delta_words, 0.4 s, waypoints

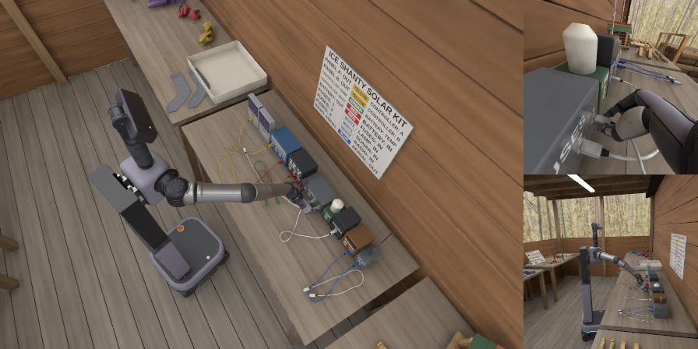R 292 1488 690, 61 76 22, 35 0 -94, 2, tips 11 28 104, 13 48 106, 5 38 53, -8 37 46. Base. Camera 2340, 1 86 52, 100 -1 0

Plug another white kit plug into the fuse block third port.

R right 7 down 1 away 5 tipaway 0 close 2t510528486i506473485r500499500
